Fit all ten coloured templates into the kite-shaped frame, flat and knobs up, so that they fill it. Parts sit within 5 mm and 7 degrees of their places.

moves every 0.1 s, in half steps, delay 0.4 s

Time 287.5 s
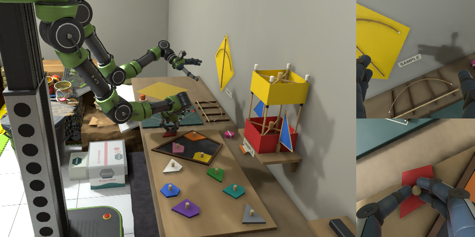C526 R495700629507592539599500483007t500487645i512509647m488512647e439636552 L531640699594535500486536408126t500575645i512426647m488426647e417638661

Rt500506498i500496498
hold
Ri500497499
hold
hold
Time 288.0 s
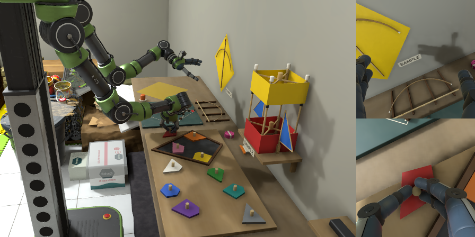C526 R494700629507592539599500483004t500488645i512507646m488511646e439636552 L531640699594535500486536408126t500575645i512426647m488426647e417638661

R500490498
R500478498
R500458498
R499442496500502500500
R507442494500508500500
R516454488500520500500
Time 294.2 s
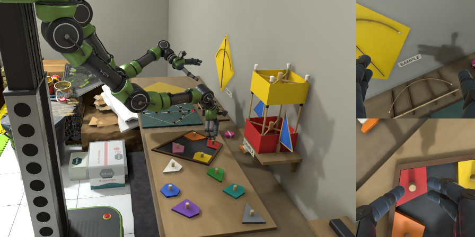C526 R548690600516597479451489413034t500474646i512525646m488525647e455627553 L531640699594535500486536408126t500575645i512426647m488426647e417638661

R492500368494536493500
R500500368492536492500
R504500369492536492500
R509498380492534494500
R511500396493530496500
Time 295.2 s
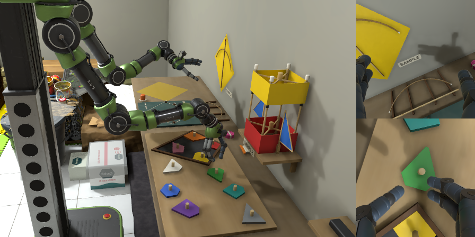C526 R547690546511593464415490448034t500474646i512525646m488525647e442639534 L531640699594535500486536408126t500575645i512426647m488426647e417638661

hold
hold
R498518500t500504500i500497501m500496500
R498534500t500505500i500496501m500495500
R498536500t500505500i500496500m500495500
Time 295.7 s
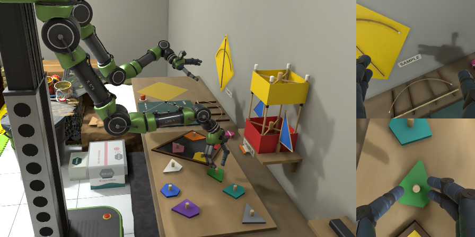C526 R547693542511592462413490451034t500474646i512525646m488525647e442639534 L531640699594535500486536408126t500575645i512426647m488426647e417638661

R498526500t500505500i500494500m500495500
R498514500t500505500i500494500m500495500
R498508499t500505500i500495500m500495500
Rt500505500i500494500m500495500
Rt500505500i500494500m500495500
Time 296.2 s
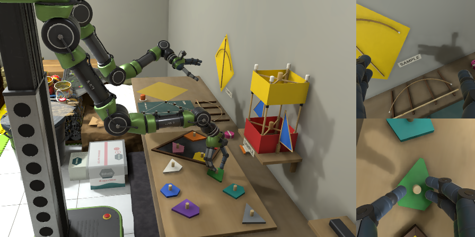C526 R547698542510592462413490451026t500479646i512522647m488520647e442639534 L531640699594535500486536408126t500575645i512426647m488426647e417638661

Rt500505500i500494500m500495500
Rt500505500i500494500m500495500
Rt500505500i500494500m500494500
Rt500500499i500499500m500494500
Rt500502499i500497499m500498499
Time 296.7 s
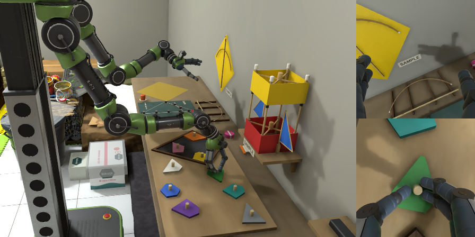C526 R547700543511592462413490451011t500486646i512513647m488514647e442639534 L531640699594535500486536408126t500575645i512426647m488426647e417638661

Rt500506498i500495498m500496498
Rt500510496i500493497m500495497
Rt500510496i500492497m500493497
hold
Rt500507497i500493497m500494498
Rt500508497
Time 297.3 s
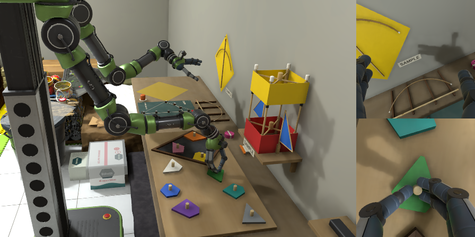C526 R547700542510592462413490451004t500489646i512510647m488511647e442639534 L531640699594535500486536408126t500575645i512426647m488426647e417638661

Rt500506498i500495498m500495499
hold
R498498499
R498492499t500507497i500494497m500495498
R498482499m500496498
R500460500
R498442500t500506498i500495498m500495498
R498442507500492500500
R494454516500482502500
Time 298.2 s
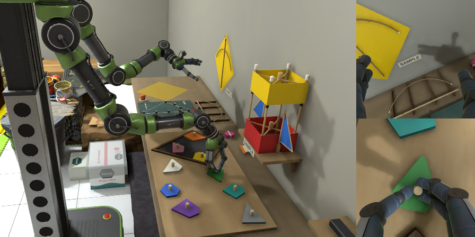C526 R547699542510592462413490451004t500489645i512509647m488510647e442639534 L531640699594535500486536408126t500575645i512426647m488426647e417638661

R488472536499460502500
R483488556499440502500
R477496572499424502500
R475498581500414502500t500507497m500494497
R476498584500410502500i500495498m500493497
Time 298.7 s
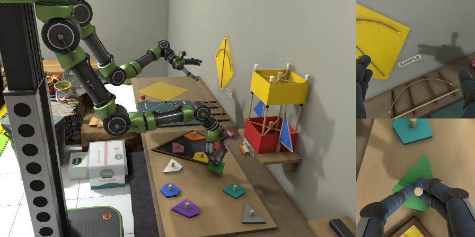C526 R547689545513592463417490445003t500490645i512509646m488511647e440640534 L531640699594535500486536408126t500575645i512426647m488426647e417638661

R478498584498408500500t500508496i500494497
R478498584498410500500t500508497i500494498
R476500584498410500500m500492497
R478498584498408500500
R477498582498408500500
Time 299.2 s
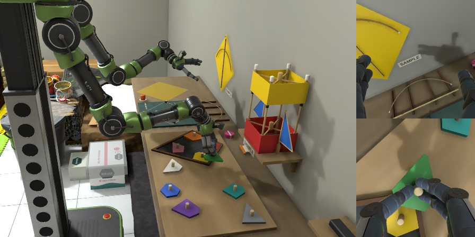C526 R542688562531592476465487407003t500490645i512509646m488511646e436642535 L531640699594535500486536408126t500575645i512426647m488426647e417638661

R479498582498408500500
R478498584498410500500
R480498583500410500500
R479498582500412500500
R481500571500420500500
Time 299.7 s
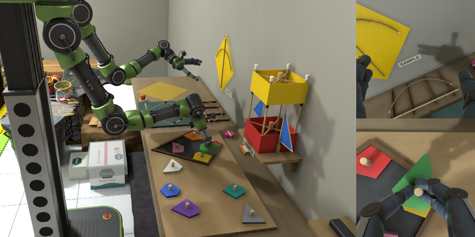C526 R537688582540592500535485408002t500490645i512508646m488511646e440639538 L531640699594535500486536408126t500575645i512426647m488426647e417638661

R484504560500434500500
R489520540500456500500t500506497i500496498m500493497
R493532520500474500500t500505498i500497499m500494498
R495534505
R498524499
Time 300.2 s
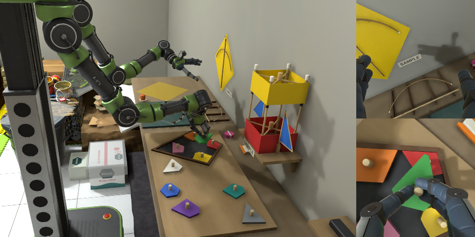C526 R533689601532592524585483450002t500490645i512508646m488511646e451632545 L531640699594535500486536408126t500575645i512426647m488426647e417638661

R500512498
hold
hold
hold
R498500499496494499500
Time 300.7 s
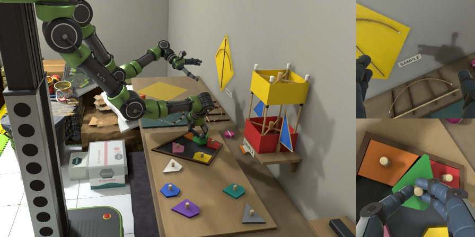C526 R532695605528592529592484464002t500490645i512508647m488511647e454629548 L531640699594535500486536408126t500575645i512426647m488426647e417638661

R495502497492488500500
R496504499
R498508499494496501500
R500512500493498504500
R502514501492500508500
R504514501490500511500
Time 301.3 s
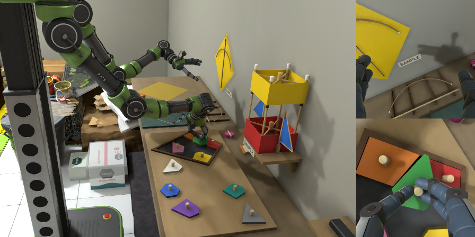C526 R532696605526593527594482469002t500490645i512508647m488511647e456628549 L531640699594535500486536408126t500575645i512426647m488426647e417638661

R503512503490500509500
R503506503493500506500
R501504504497500503500
R500500500499500502500
hold
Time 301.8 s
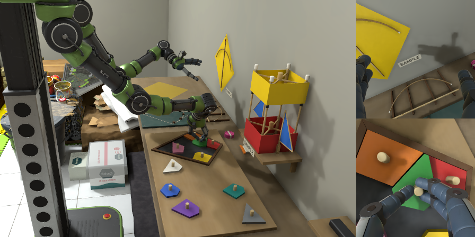C526 R533699606521596520595486471002t500490645i512508647m488511647e462621553 L531640699594535500486536408126t500575645i512426647m488426647e417638661

R498500499
hold
hold
Ri500496498m500492497
Rt500506498i500495498
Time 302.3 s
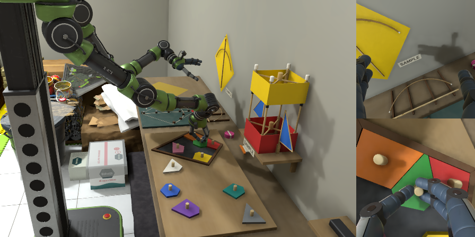C526 R533700607519596519595487471002t500490645i512508647m488511647e465618555 L531640699594535500486536408126t500575645i512426647m488426647e417638661

Rt500505498i500496498m500493497
R497498497t500502499i500499499m500498499
Rt500499500i500501500m500501500
R498496499t500498500i500503500m500502500
R500494498t500496500i500504500m500504500
R500486498t500495500i500505500m500504500
R497476497t500487500i500514500m500513500
R497458497t500488500i500513500m500511500
R496446493500498498500m500508500
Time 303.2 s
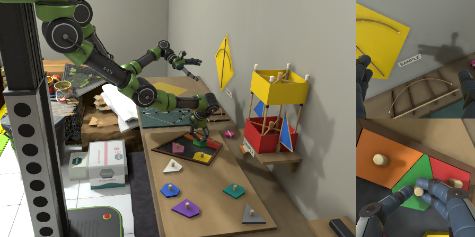C526 R533700607519596519595487471006t500489645i512510647m488513647e465618555 L531640699594535500486536408126t500575645i512426647m488426647e417638661

R492452477500490494500t500496500
R485470456499478488500
R477488423499464471500
R470496398497452455500
R463500377492444444500
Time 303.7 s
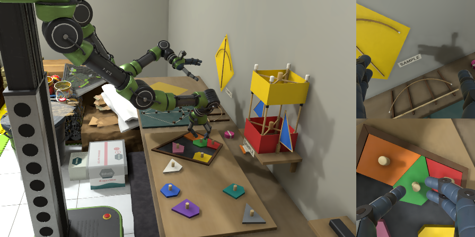C526 R533692606520596519595486472032t500475645i512524647m488525647e461622553 L531640699594535500486536408126t500575645i512426647m488426647e417638661

R463500369483440442500
R467500362471440452500
R477500359460440465500
R489500358453440477500
R500500360449440484500
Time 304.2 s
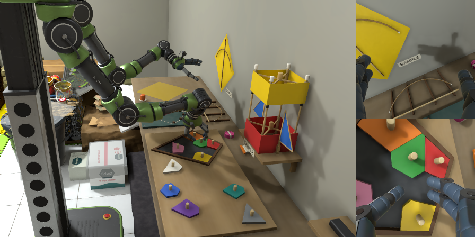C526 R528690587539588526591458504034t500474645i512525647m488525647e439640539 L531640699594534499486536408126t500575645i512426647m488426647e417638661

R510500359447440493500
R520498359445438502500
R533498362445436512500
R546498365446434522500
R558498370452432524500
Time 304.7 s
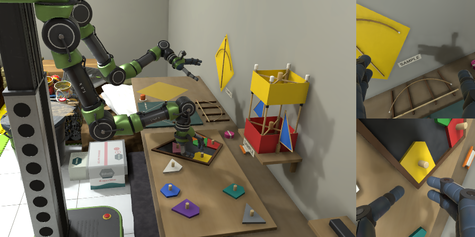C526 R525690555548585521564450558034t500474645i512525647m488525647e426645530 L531640699594535500486536408126t500575645i512426647m488426647e417637661

R567498372460432522500
R574498374472432511500
R578498377481432499500
R583498380489434490500
R589498385494434485500
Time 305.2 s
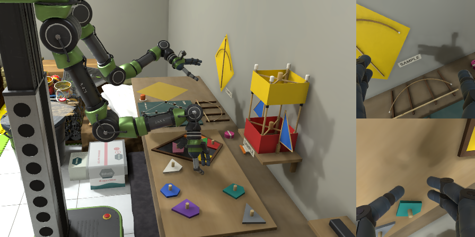C526 R535690522528596506521488597034t500474645i512525647m488525647e437642527 L531640699594535500486536408126t500575645i512426647m488426647e417638661

R593498388499436482500
R594498390503438479500
R592498397503442481500
R584498407504448483500
R564502428503460487500
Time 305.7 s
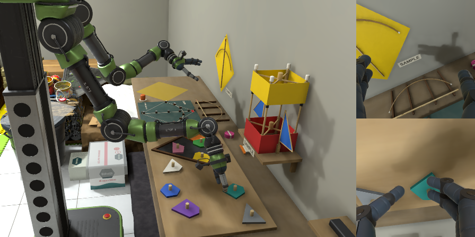C526 R552690498527596510474497597034t500474645i512525647m488525647e447637518 L531640698594534500486536408126t500575645i512426647m488426647e417638661

R542506452503474489500
R521510478
R506510492
R500506500
R498502500
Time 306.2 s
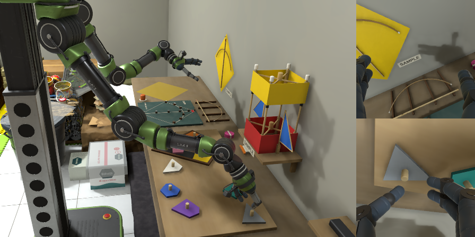C526 R570691478531592525438499578034t500474645i512525647m488525647e461625504 L531640698594535500486536408126t500575645i512426647m488426647e417638661

R498498500500500500500
hold
R498498500
R498500500t500503500i500496500m500495500
R499516502t500504500i500495500
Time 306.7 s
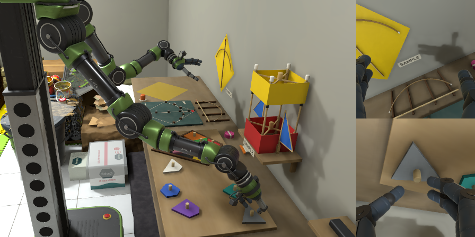C526 R572693476532591527435500576034t500474645i512525647m488525647e463623503 L531640698594535500486536408126t500575645i512426647m488426647e417638661

R499532502t500504500m500495500
R499534502t500504500i500495500m500495500
R498524500t500504500i500495500m500495500
R498512500t500504500i500495500m500495500
Rt500504500i500495500m500495500
R496500501t500504500i500495500m500495500
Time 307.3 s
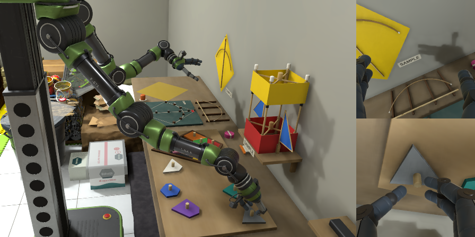C526 R572698476531591527435500576024t500479645i512520647m488520647e465621502 L531640698594535500486536408126t500575645i512426647m488426647e417638661

Rt500504500i500495500m500495500
Rt500504500i500495500m500494500
R498498500t500504500i500495500m500494500
Rt500504501i500495500m500494500
Rt500501499i500498499m500498499
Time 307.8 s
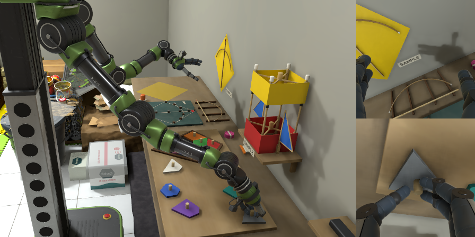C526 R572700476532591527435500576011t500485645i512513647m488513647e466620502 L531640698594535500486536408126t500575645i512426647m488426647e417638661

Rt500504498i500496498m500496498
R498498500t500507496i500494497m500494496
R498490500t500505498i500496498m500496498
R496478501
R496456501
R496440501t500505498i500495498
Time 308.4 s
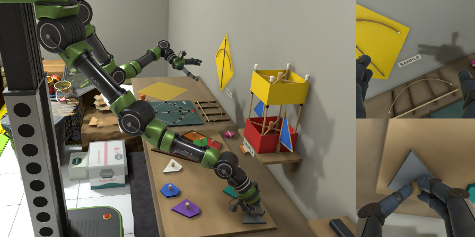C526 R572700476532591527435500576005t500487645i512510647m488509647e466620502 L531640698594535500486536408126t500575645i512426647m488426647e417638661

R490436511
R479450524500502500500
R461470551502506501500
R445486576503510503500
R430496598505512503500
